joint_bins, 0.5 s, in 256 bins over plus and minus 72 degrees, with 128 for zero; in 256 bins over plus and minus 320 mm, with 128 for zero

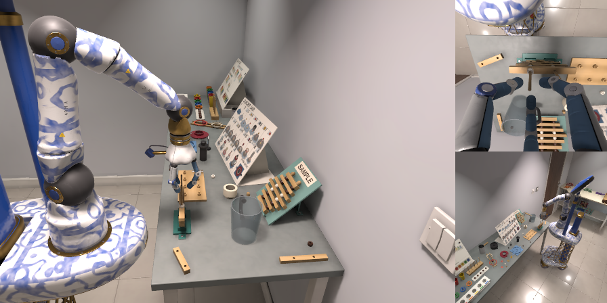R joints 22 -2 46 131 1 50 -37, 336 123 178, 1 -1 -100, 49 87 0, 32, tips 0 -24 146, 21 12 146, -21 12 147. Torso joints 572. Base. Camera 340 -676 701, 15 88 -45, 99 -14 5

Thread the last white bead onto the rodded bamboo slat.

114 148 140 98 110 146 162 63 128 127 128 128 128 128 128 129 128 128 128 128 128
